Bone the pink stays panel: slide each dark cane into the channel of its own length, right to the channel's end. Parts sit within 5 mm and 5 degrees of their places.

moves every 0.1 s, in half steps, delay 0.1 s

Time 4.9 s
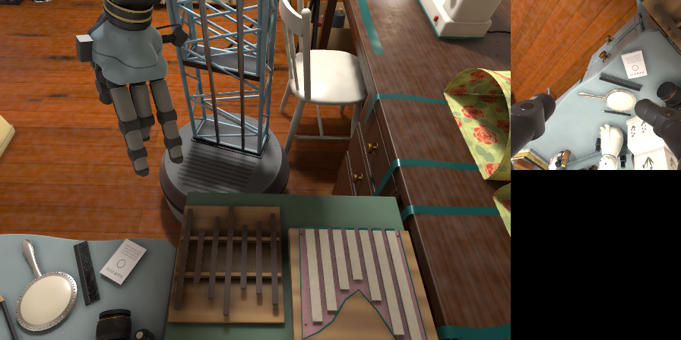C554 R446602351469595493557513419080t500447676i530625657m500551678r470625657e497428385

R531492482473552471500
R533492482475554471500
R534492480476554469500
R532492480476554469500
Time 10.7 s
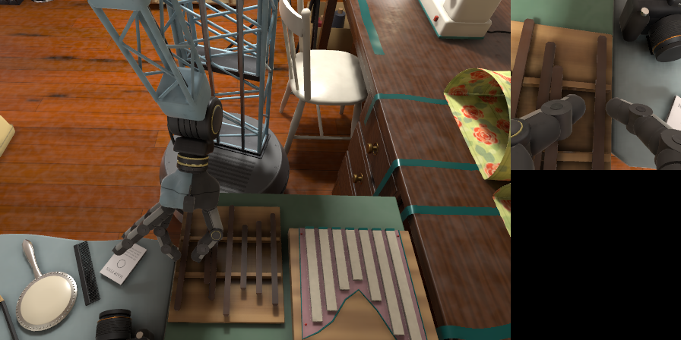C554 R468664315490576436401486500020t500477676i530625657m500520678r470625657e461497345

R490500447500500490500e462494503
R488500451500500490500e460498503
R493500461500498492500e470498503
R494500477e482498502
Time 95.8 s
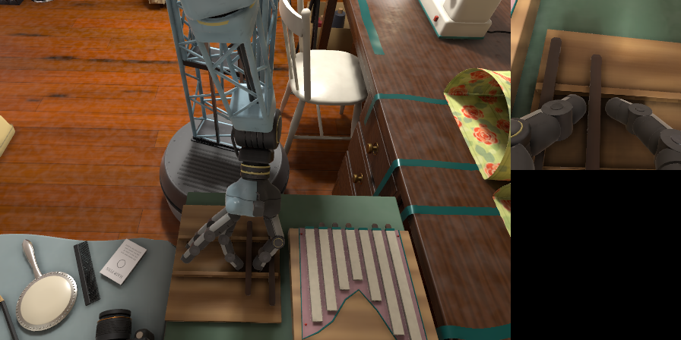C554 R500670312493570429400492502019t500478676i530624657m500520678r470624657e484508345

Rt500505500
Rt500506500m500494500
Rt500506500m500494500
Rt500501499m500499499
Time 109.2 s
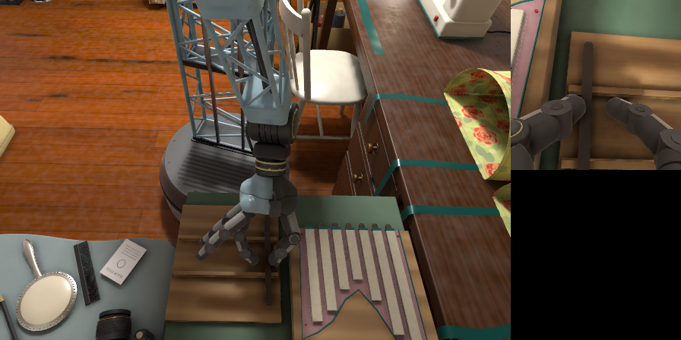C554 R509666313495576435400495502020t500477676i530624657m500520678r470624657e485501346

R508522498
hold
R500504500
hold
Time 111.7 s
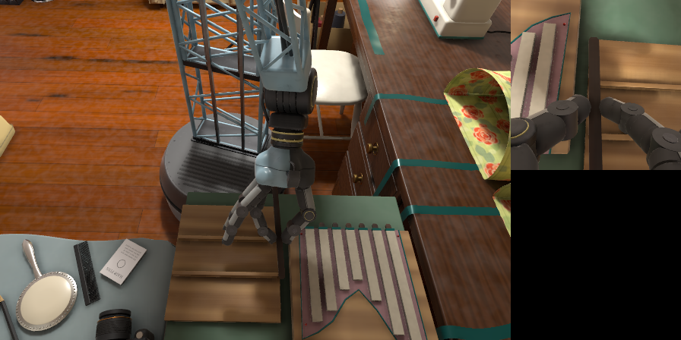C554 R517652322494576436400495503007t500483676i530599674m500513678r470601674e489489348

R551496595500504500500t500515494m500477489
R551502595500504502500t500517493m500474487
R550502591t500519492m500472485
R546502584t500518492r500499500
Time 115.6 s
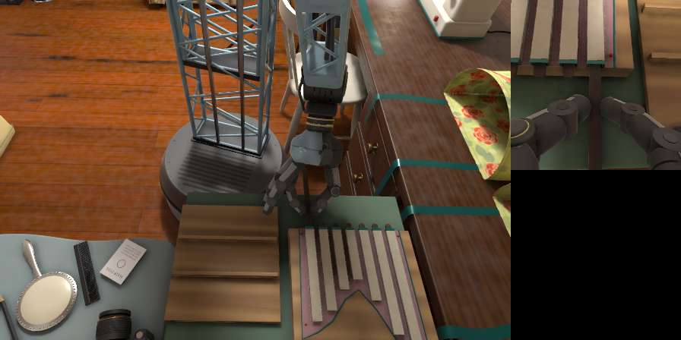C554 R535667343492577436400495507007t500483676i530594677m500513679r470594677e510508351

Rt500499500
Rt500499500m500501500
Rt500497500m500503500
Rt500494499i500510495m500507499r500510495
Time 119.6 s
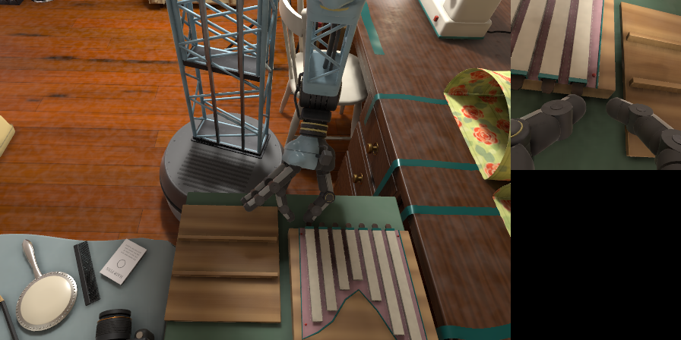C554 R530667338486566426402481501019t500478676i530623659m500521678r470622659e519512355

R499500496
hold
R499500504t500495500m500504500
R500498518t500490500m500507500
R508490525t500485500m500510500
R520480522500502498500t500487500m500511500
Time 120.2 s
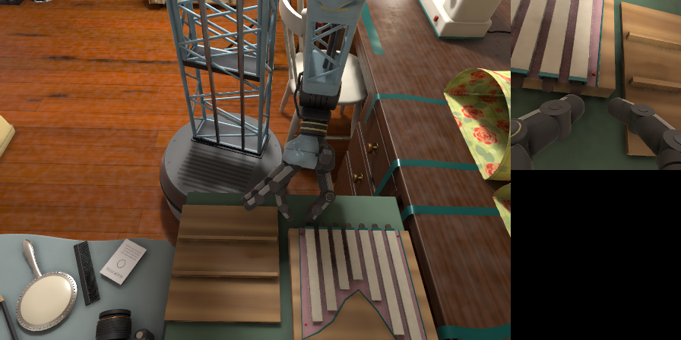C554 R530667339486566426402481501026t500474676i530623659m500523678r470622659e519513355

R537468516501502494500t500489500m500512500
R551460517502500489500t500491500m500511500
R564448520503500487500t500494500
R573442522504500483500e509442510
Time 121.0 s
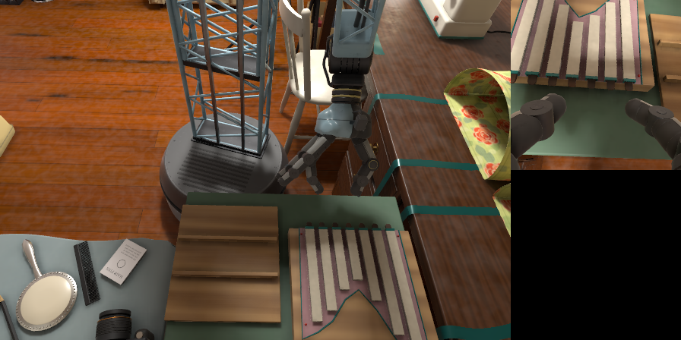C554 R551650348496570428400496502059t500458676i530623659m500540678r470622659e523497358

R529476508
R513488503501500498500
R502498501
hold
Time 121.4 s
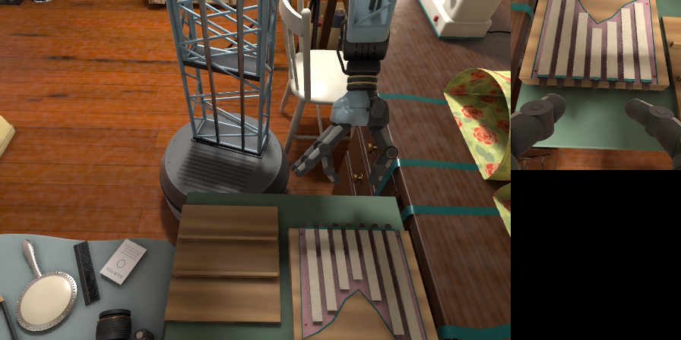C554 R557645350498571429400499502059t500458676i530623659m500540678r470622659e523492359

hold
hold
hold
hold
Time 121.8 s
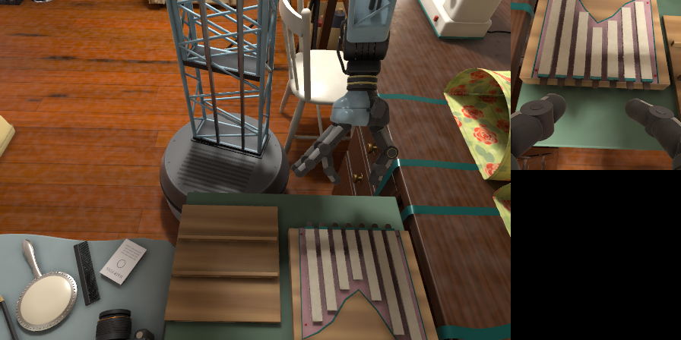C554 R557645350498571429400500502059t500458676i530623659m500540678r470622659e523492359

hold
hold
hold
hold
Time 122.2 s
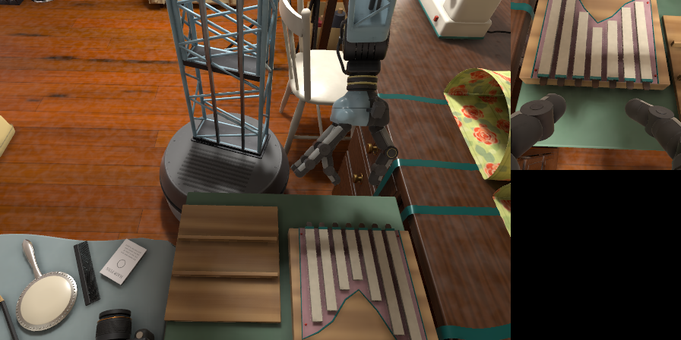C554 R557645350498571429400500502059t500458676i530623659m500540678r470622659e523492359

done
